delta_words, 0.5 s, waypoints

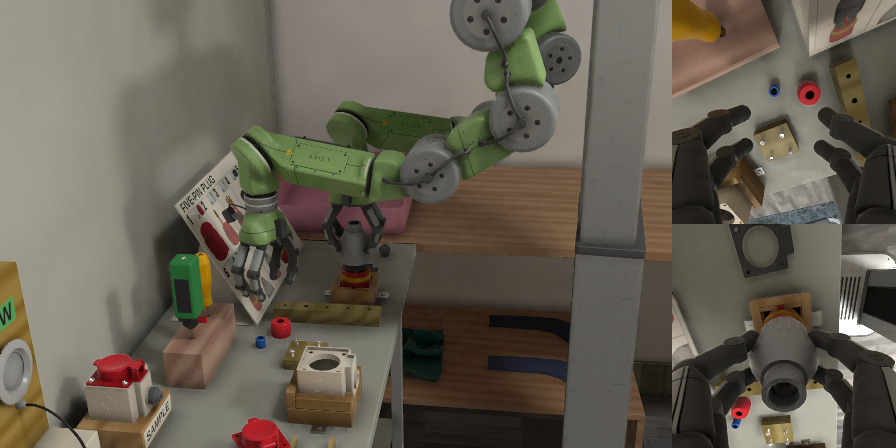R 12 682 1590, 0 100 0, 96 0 -28, 43, tips 19 -29 146, 18 30 146, -18 29 146, -18 -29 146. L -153 673 1395, 0 100 0, 58 0 82, 62, tips 18 39 146, 18 -39 146, -18 -39 146, -18 39 146. Base. Camera 1582, -1 37 93, 100 4 0

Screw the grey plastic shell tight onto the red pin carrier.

R down 12 cw 1 close 15t499532487i501455478m501456478r501543480 L right 0 open 1t500500500i500499500m500499500r500501500 B500500500
